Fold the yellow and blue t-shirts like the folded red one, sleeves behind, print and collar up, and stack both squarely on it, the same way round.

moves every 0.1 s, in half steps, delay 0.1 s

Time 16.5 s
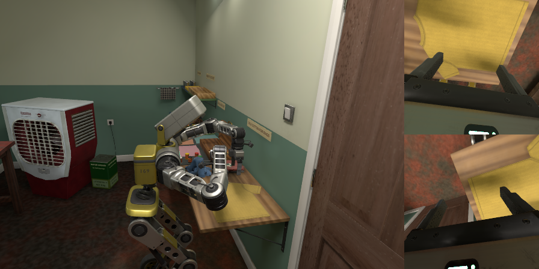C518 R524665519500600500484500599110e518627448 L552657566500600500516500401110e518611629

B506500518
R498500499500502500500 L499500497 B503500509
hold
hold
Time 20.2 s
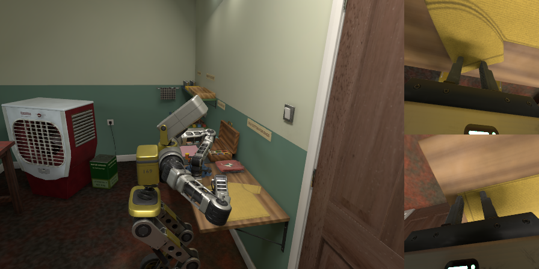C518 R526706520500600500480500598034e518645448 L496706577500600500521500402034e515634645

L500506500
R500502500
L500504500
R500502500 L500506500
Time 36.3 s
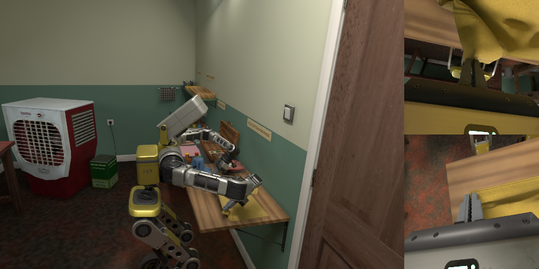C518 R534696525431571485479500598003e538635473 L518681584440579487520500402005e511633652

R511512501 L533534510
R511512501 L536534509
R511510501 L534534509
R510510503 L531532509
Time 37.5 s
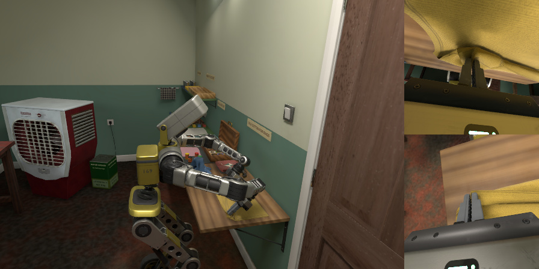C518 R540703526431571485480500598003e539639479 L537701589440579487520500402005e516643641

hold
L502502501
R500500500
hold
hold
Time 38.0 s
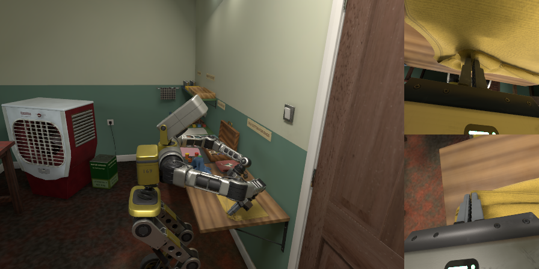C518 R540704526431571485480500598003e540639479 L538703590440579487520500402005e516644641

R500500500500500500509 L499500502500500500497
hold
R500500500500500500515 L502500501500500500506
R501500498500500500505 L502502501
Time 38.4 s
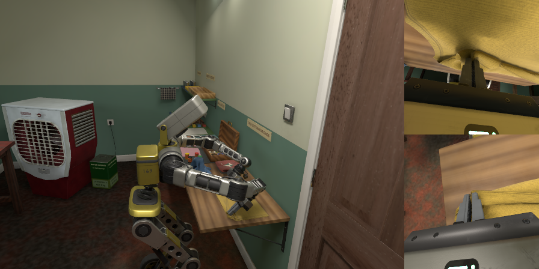C518 R540703526431571485480500598020e540639479 L538703590440579487520499402009e516644641

R502500501500500500495 L503502499502500501507
R504500502 L504502500
R505498503500500500504 L506500501500500500503
R511498501 L508498502
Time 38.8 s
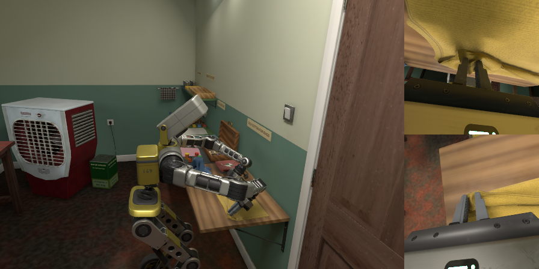C518 R541703527431571485480500598018e540639479 L539703590440579487521500402019e516644640

R515496501500500500503 L514496503
R521496502 L521496504
R527496505500500500503 L525494504500500500505
R529494506 L524492506
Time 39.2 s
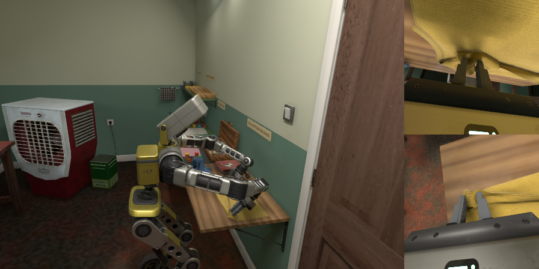C518 R545703527431571486480500598024e540639481 L542702591440579487521500402024e517644638

R527492505501500498503 L522490505501500498503
R527490505501500494500 L519486503503500495500
R527484505503500490503 L517482502502500492503
R526476507503500486500 L515476501501500489500
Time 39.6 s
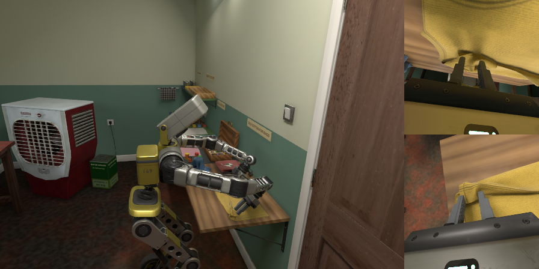C518 R551700528433573486480500598030e541638485 L547699592442581488520500402030e519641635

R526468507503500486503 L514470503502500488504
R523460507503500486500 L513460500504500488500e501464507
R523452507503500486503 L513454500504500488503
R523446507503500486500e502462501 L512448499502500488500
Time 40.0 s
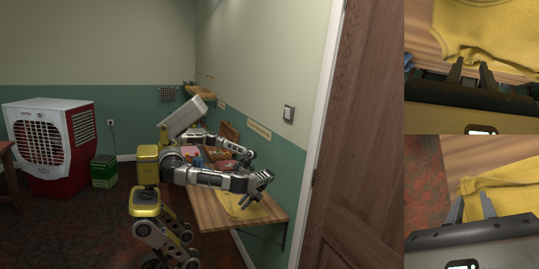C518 R556693530441580488480500598036e541634484 L550692592448585490520501402037e518637637

R525442508502500488503e499462502 L512444499502500488500
R520442508504500488500e499462502 L508444497501500489500
R517446506503500490500e496470498 L505450498502500492503
R513458505502500492500 L503462499501500494500
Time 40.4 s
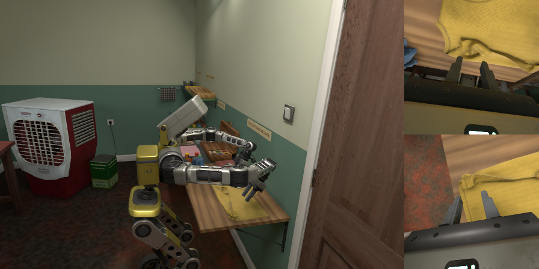C518 R561681531448585490480500598039e541626484 L552680592456589491520500402040e518629639

R509472505500500496500 L503474499502500496500
R505486503 L503486499501500498500
L501494498
hold
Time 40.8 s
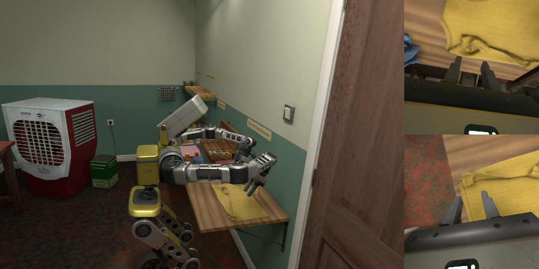C518 R562675532451587490480500598039e541623484 L553675591459591492521500402040e517625639

hold
R488506496502500496500 L495506497501500498497
R476512494502500492496 L485512494501500494492
R463518490503500486500 L474520489501500489500
R451524486504500484496 L467526485502500488491
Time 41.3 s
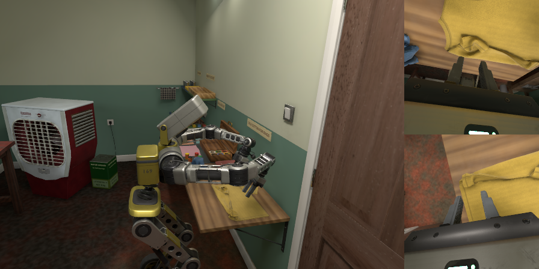C518 R560677531453588491480500598035e540623481 L551677591460592492520500402032e517626641

R442532481504500479500 L464532483504500484500
R439536482506500476496 L462534482504500479492
R443534484507498474500e466498440 L464536483504500479500
R449534485506498476496 L465536484504500479494
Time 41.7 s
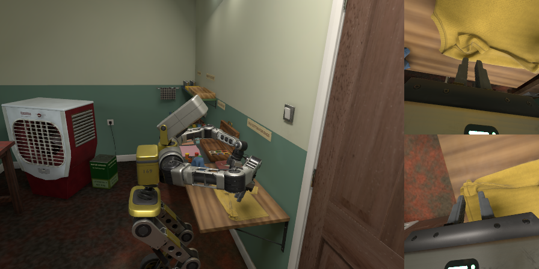C518 R548683528468594493480500598027e534623467 L543683587472596494520500402015e514626647

R457536487504500475500 L471536487504500479500
R467538490504500475500 L476534490503500481500e494500512
R476536494506500480500 L483536494502500483500e496500507
R484536496506500485500 L487536495502500488500
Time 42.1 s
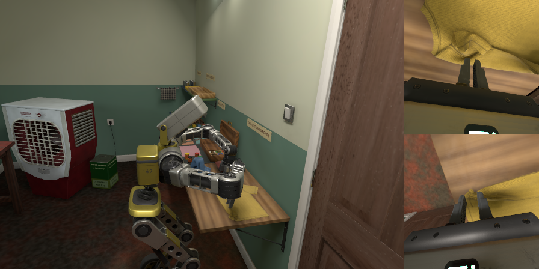C518 R539691525487599497479501598023e528624458 L537691584487599497520500402008e512627650

R487540495504500488500 L487540495503500490500
R488540496502500492500 L488540496502500492503
R492538498501500494500 L490536497502500492503
R494532499501500494500 L494530499501500494500
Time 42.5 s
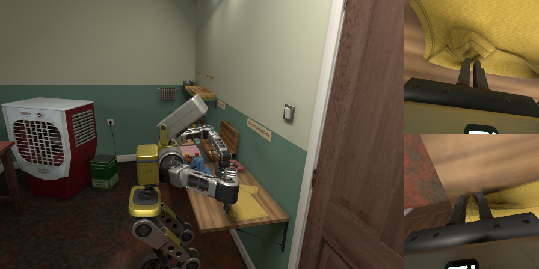C518 R535701524496600500479500598023e526628455 L534700583496600499521500402011e512630650

R498520499501500494500 L496520498500500496496
R503510499500500496500 L502510501500500496500
R511504501 L510504503
R517502502 L518502505
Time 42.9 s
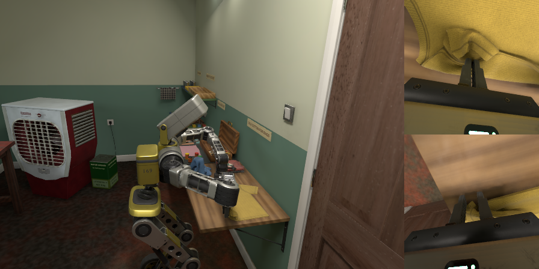C518 R535704524500600500479500598023e526630455 L534704583500600500520500402004e512631650

R522500505 L525500504
R524500506 L529500506
R527500505 L529500506
R527500505500500500497 L530500507
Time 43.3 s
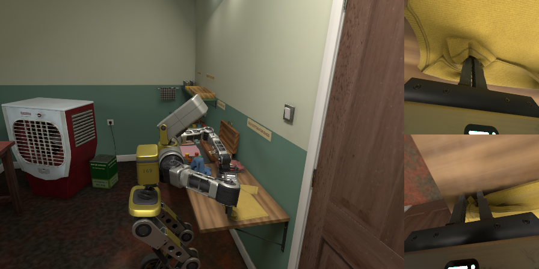C518 R540705525500600500479500598023e528630457 L538704584500600500521500402004e513632650

R527500505500500500508 L529500506
R525500504 L526500507
R523502503 L527502505
R521502504 L527502505
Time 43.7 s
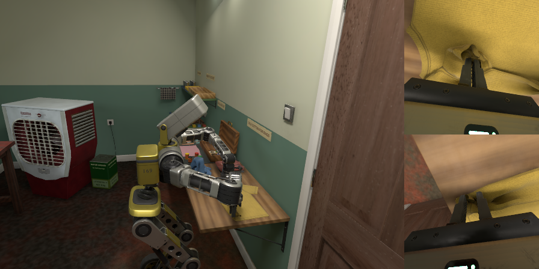C518 R545705526500600500479500598021e529630458 L544704586500600500521500402004e513632649

R522502505 L527502505
R523500503 L526500507
R523500503 L526500507
R523502503 L527500505
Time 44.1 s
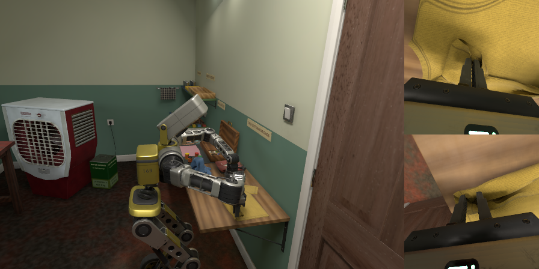C518 R550705527500600500479500598021e530630460 L550705587500600500520500402004e514633647

R521502504 L525502504
R521498504 L523500503499500502504
R521490504500500504500 L522492505500500504500
R521482504498500508500 L521484507499500506506
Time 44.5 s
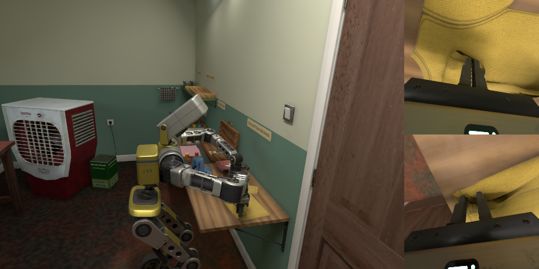C518 R555705528499600500479500598021e532630463 L556705588499600499521500402006e515633645

R521474504498500508500 L519474507498500508500
R518468505498500508504e508480515 L517468506497500510506
R516466504498500512500e504482509 L513466505499500511500e507486486
R518466505496500516505e511488522 L512468504499500511508
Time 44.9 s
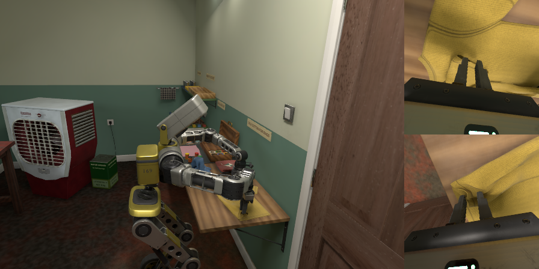C518 R559700528494600499479500598025e533628465 L560700589493600498521499402016e516632643

R518464505495500518500e515490528 L510464503498500512500
R516462504495500518505e513488527 L509462505498500512508
R516460504495500518500e512486529 L507458504496500512500
R516458504496500516503 L505456503496500512505
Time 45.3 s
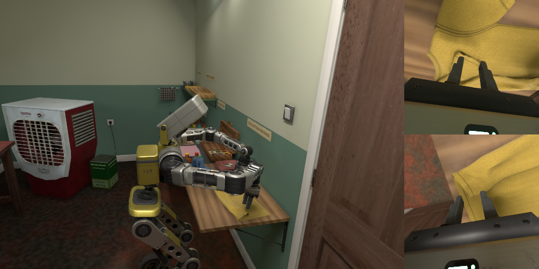C518 R563691529480598496479500598035e537625472 L562691590483599496521500402032e518628639

R513458505496500516500 L503460504499500511500
R512462504497500514500 L501464503500500509503
R509472505497500510500 L501472503499500506500
R505482503499500506500 L502480501498500504500
